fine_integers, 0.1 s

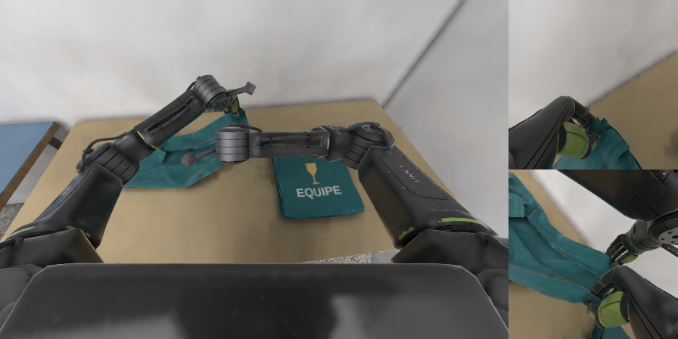R 441 64 157, 17 -13 -98, 95 30 12, 2, tips 16 44 121, 20 61 125, 4 61 125, -13 56 121, -28 58 109. L 621 66 158, 11 -20 -97, -99 -4 -11, 1, tips 17 -45 121, 20 -61 126, 4 -60 125, -13 -56 121, -27 -57 110. Base. Head 0 57. Camera 94 1 596, 54 0 -84, 0 -100 0
44139,6443,15745,17447,23536,-44,192,1636,4397,12146,1987,6128,12532,395,6051,12474,-1278,5631,12144,-2800,5797,10923,62113,6599,15810,21951,-21271,3438,56,1682,-4509,12080,1995,-6136,12556,391,-5995,12474,-1297,-5568,12146,-2714,-5689,10956,0,0,0,5,10014

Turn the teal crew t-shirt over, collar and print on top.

44073,7717,17543,17194,23421,-103,24,1794,6256,11241,1973,4513,11934,428,5491,12244,-1274,5670,12132,-2786,5878,10925,62052,7840,17597,21805,-21121,3982,0,1815,-6113,11305,1994,-4555,11981,429,-5367,12184,-1287,-5567,12164,-2718,-5758,10955,7,-13,-1,-6,10014
